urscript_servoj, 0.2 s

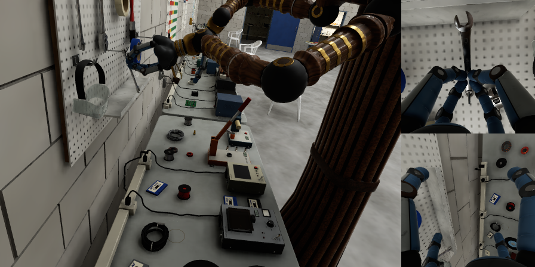R joints 51 96 -105 124 55 -67 -48, 700 -192 1309, 51 1 -86, -58 74 -34, 195, tips 0 -107 179, 107 0 179, 0 107 179, -108 0 179. L joints 41 66 -91 108 4 -69 26, 885 115 1365, 92 -2 -39, -25 75 -62, 6, tips 0 13 175, 14 -2 175, 2 -13 175, -13 4 175. Torso joints 653. Camera 631 1132 1588, -4 -90 -43, -99 -2 12
servoj([0.8832, 1.6828, -1.8294, 2.1658, 0.9591, -1.1774, -0.8451]) # right
rq_move(1) # right
set_thumb([0.000, -0.107, 0.179]) # right
set_index([0.107, 0.000, 0.179]) # right
set_middle([0.000, 0.107, 0.179]) # right
set_ring([-0.108, 0.000, 0.179]) # right
servoj([0.7232, 1.1597, -1.5942, 1.8899, 0.0701, -1.2122, 0.4521]) # left
rq_move(247) # left
set_thumb([0.000, 0.013, 0.175]) # left
set_index([0.014, -0.002, 0.175]) # left
set_middle([0.002, -0.013, 0.175]) # left
set_ring([-0.013, 0.004, 0.175]) # left
set_torso([0.653])

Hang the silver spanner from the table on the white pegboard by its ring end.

servoj([0.8826, 1.6809, -1.8318, 2.1649, 0.9561, -1.1770, -0.8443]) # right
set_ring([-0.109, 0.000, 0.179]) # right
servoj([0.7320, 1.0948, -1.6421, 1.8478, -0.1810, -1.1313, 0.5404]) # left
rq_move(255) # left
set_thumb([0.000, -0.001, 0.166]) # left
set_index([-0.010, 0.000, 0.159]) # left
set_middle([0.000, 0.010, 0.159]) # left
set_ring([0.011, 0.000, 0.159]) # left
set_torso([0.654])
